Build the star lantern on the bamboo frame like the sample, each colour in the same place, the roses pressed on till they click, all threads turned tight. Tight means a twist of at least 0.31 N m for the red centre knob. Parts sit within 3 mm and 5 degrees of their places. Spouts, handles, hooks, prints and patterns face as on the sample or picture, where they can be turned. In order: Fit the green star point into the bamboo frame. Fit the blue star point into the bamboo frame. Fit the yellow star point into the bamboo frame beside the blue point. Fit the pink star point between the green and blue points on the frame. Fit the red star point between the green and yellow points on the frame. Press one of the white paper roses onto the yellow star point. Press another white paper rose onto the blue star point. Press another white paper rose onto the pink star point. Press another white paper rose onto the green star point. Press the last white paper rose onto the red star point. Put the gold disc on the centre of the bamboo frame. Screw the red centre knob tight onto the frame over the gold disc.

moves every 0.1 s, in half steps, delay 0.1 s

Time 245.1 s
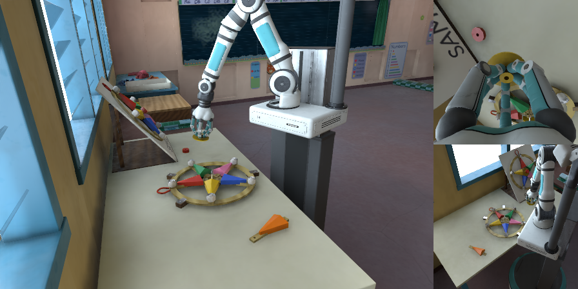C521 R472619591482598506546514412021t500485647i517495647m511516647r488516647l484495647e535470573

R508500382494490495500
R512500383492492497500
R516500383492492495500
R522500384495492493500
R526500386497492492500
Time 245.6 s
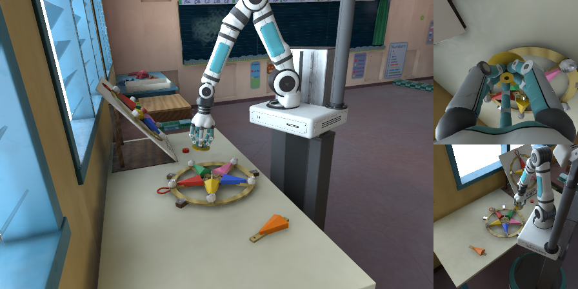C521 R475619558485599500554508416021t500485647i516495647m512516647r489516647l484495646e536469561

R530502386497492486500m491491494
R531508395500492484500
R529512408502494484500
R526518426501496488500
R521528448501496492500
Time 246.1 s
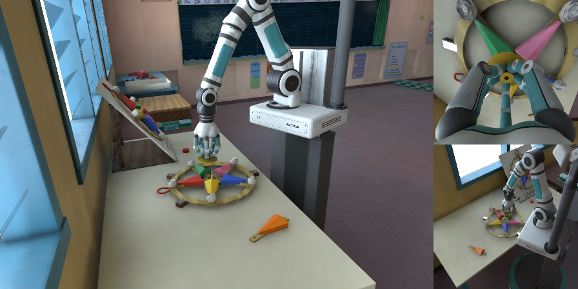C521 R483621529496600500560502420021t500485647i516495647m512517647r488516647l484495646e535471549

R515532471
R505526490
R500516500
R502506502
hold
